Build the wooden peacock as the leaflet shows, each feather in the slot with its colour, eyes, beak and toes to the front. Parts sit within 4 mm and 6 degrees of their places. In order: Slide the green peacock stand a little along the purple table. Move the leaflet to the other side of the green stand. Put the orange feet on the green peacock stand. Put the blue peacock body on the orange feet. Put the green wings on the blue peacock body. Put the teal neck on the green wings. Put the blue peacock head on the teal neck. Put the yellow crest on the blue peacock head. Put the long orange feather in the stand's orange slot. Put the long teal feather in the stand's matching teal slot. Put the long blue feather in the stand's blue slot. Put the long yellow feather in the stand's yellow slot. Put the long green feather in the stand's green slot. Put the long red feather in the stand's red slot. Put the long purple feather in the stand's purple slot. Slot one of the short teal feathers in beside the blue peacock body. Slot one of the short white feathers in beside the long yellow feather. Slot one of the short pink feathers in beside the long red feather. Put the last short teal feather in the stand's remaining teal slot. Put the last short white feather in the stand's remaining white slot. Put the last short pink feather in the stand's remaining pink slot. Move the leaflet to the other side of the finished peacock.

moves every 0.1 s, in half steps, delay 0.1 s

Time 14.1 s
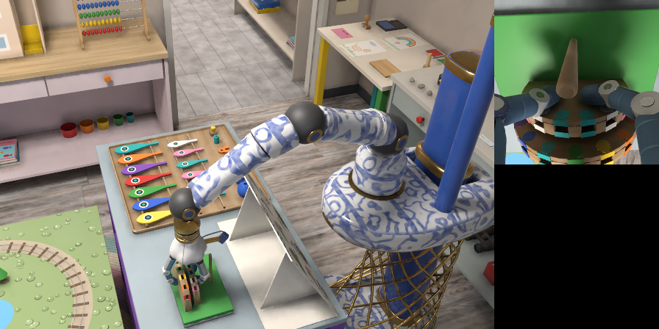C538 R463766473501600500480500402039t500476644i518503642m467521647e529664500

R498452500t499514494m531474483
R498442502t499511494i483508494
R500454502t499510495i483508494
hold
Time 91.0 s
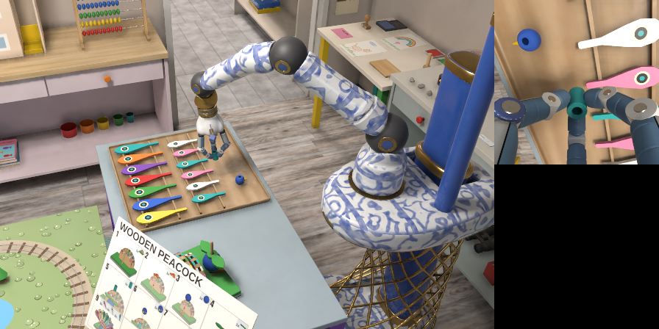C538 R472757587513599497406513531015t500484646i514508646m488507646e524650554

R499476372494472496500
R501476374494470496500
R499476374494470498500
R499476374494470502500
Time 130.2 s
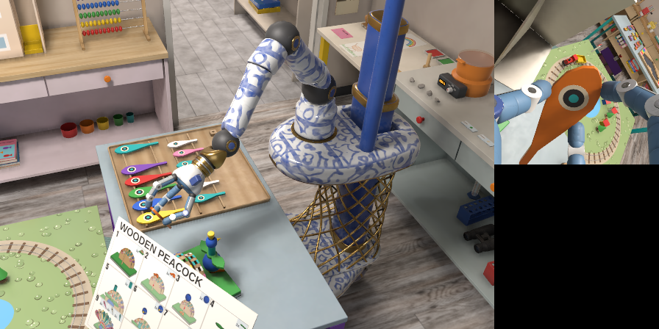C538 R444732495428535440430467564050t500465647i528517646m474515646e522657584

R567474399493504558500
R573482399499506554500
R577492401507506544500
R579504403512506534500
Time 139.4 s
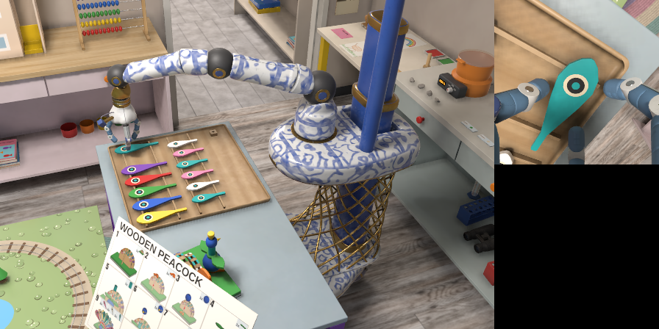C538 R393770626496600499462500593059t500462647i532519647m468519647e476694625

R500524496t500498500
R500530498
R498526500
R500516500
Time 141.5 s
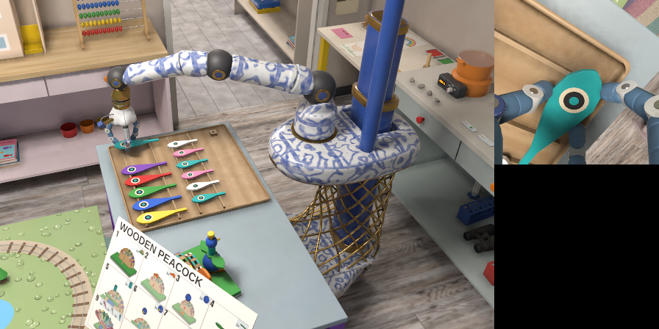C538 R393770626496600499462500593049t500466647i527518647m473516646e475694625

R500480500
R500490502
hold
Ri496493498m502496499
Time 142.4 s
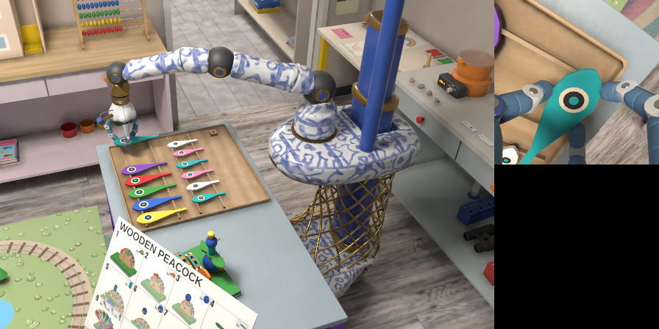C538 R394767622496600499462500593049t500466647i528517646m473516646e477691623

R525474414498502502500
R533468398494500508500
R537466390490502514500
R541464387488502518500
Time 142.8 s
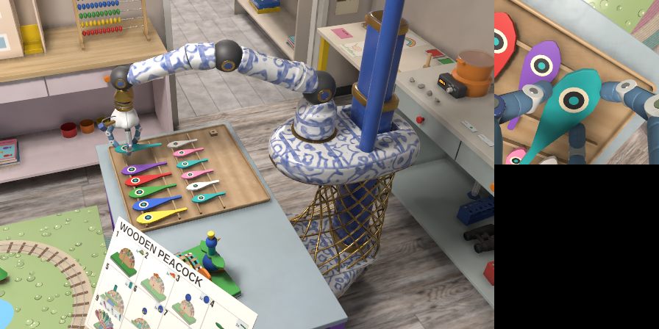C538 R400760601490599495463501593049t500466647i528517646m473516646e485677612

R543464387486502520500m501496499
R543464389482502522500
R545466389482502524500
R547466389480502526500
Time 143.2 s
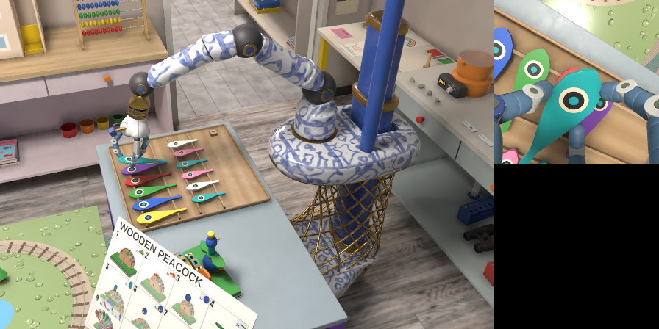C538 R410753575474595483464507593050t500466647i528517646m473516646e499662605

R549466389480502528500
R549466393478502530500
R551466393474502534500
R553466393472504538500
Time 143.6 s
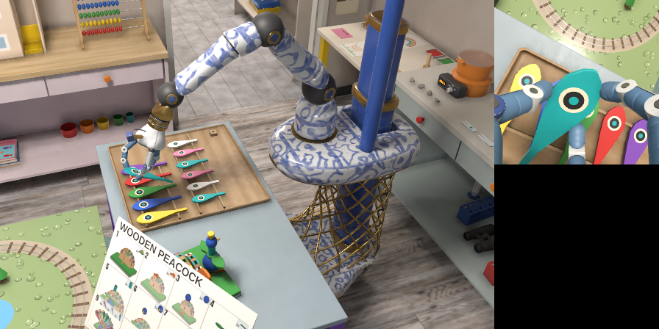C538 R420745551452582468464515592050t500466647i528517646m473516646e513652601

R553468393472504540500
R553468391469504544500
R555466395467504546500
R557466395465502548500
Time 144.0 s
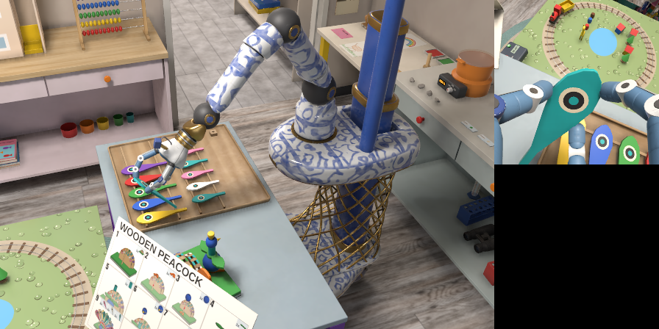C538 R432737527429554455461523589050t500466647i528517646m473516646e522650596

R557468395465502548500
R557468397467502546500
R559470403469502544500e519548422
R551478419476502538500
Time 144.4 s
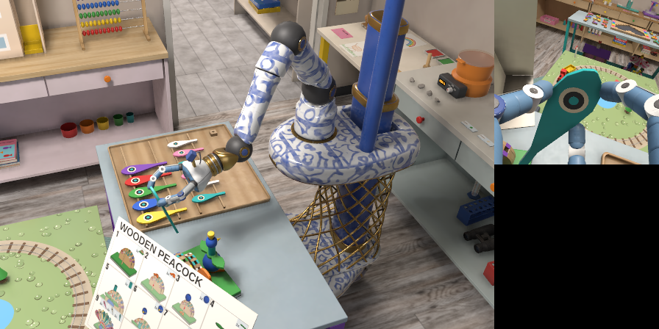C538 R444729505416516448454530584050t500466647i528517646m473516646e526657582

R539488436482500530500
R522500462490500518500
R510508480
R504508490
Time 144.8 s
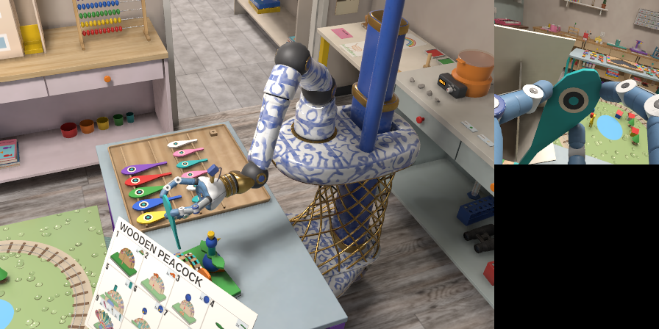C538 R450728496415500448450530581050t500466647i528517646m473516646e527664574

R500506496
hold
hold
hold
R498502502
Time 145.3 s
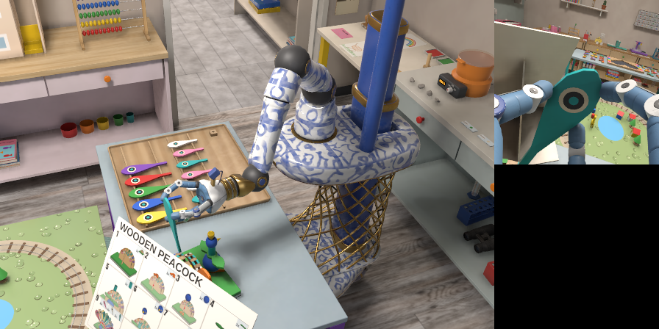C538 R451729495415500448450530581050t500466647i528517646m473516646e527665573

R498504502
R498506500
R500506498
R502508498
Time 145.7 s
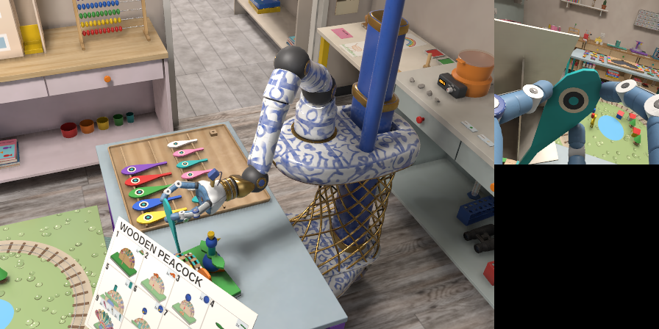C538 R450730495415500448450530581050t500466647i528517646m473516646e527666573

R502508498
R502508498
R502508496
R502508496
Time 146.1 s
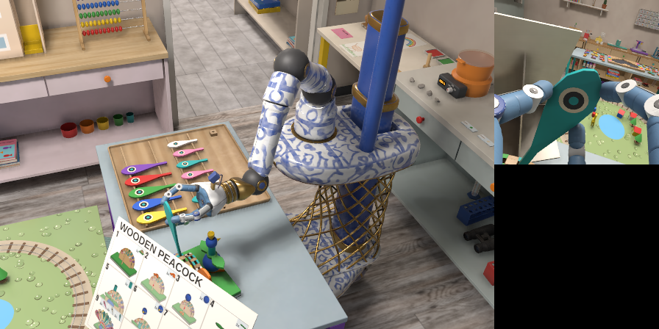C538 R451732495415500448450530581050t500466647i528517646m473516646e526667572

R502508498
hold
hold
hold
R500508498
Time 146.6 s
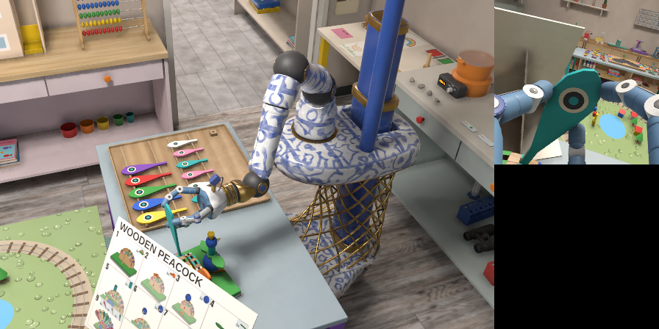C538 R451733494415500448450530581050t500466647i528517646m473516646e526668571

R502516496m501495499
R504518494
R504516494
R504514496
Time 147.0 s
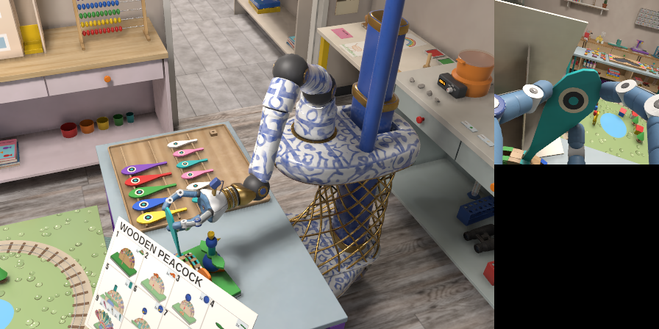C538 R452736493415500448450530581050t500466647i528517646m472516646e526671569

R502512496
R502506498
hold
hold
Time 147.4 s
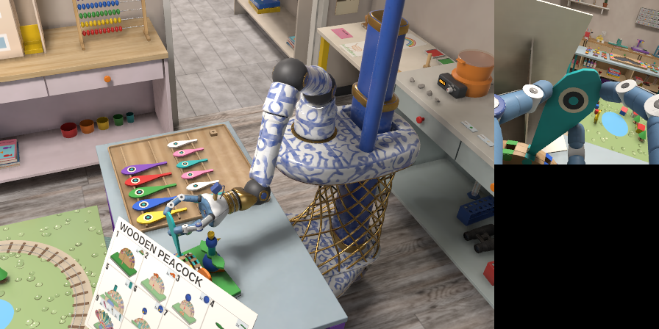C538 R452738492415500448450530581050t500466647i528517646m472516646e526672568

hold
Rt500506498i497495499m501497499
Rt500502500i499498500m500499500
Rt500499500i501500500m499500500
Rt500499500i501501500m499501500
Rt500499500i502501500m498501500
Rt500498500i502501500m497501500
Rt500497500i502501500m497501500
Rt500498500i502501500m498501500
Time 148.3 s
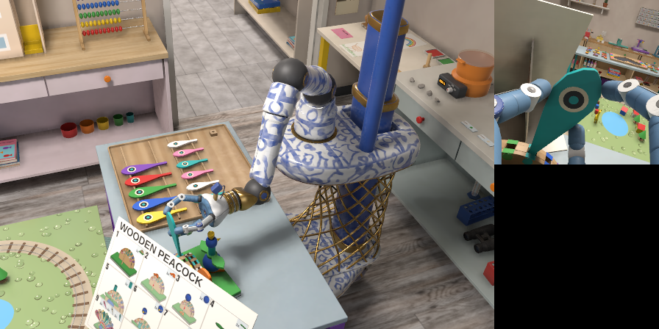C538 R452739492415500448450530581056t500463647i530519647m470517646e526672568

Rt500500499
Ri501500500m499501500
hold
R504500504
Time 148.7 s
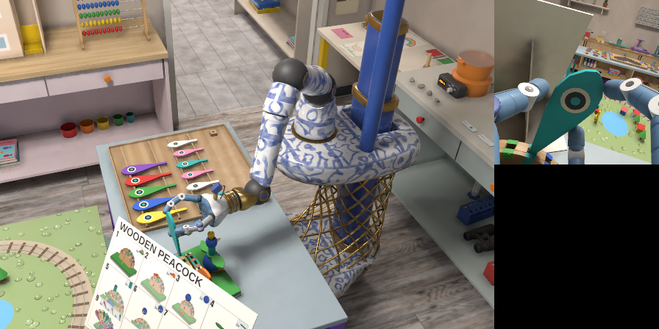C538 R452739492415500448450530581058t500462646i532519647m468518646e526672568

R508500508
R510504520506496490500
R510510536512492478500
R495518558522488464500
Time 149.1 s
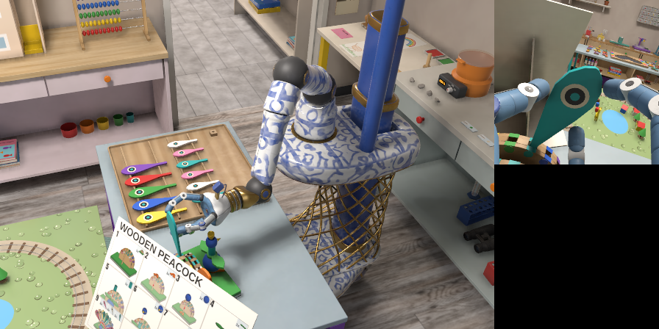C538 R454740496416506446450530581059t500462646i532519647m468518646e526667572

R479528572531484452500
R457540579537482446500
R437548581541482444500
R425550583541484446500
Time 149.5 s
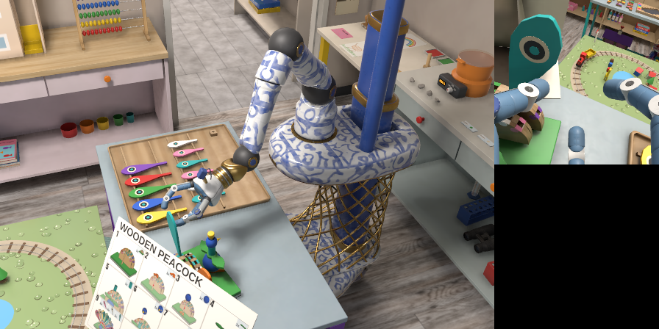C538 R448748511432546443450528582059t500462646i532519647m468518646e519655590

R421548583541486450500
R421546581543490453500
R427544581543494453500
R441540583543500453500e440558495
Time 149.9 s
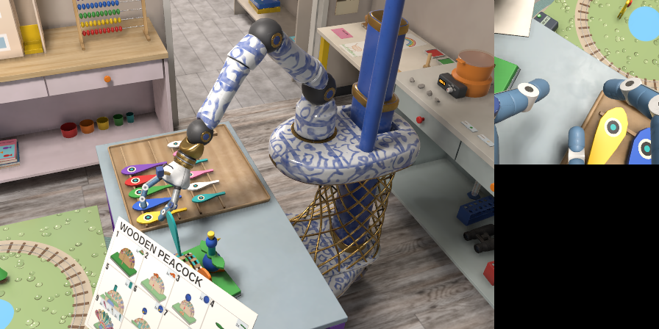C538 R432760529460582458452520585059t500462646i532519647m468518646e504661597

R451536587543504455500
R465530586542508461500
R479526580538508464500
R489520560528506474500
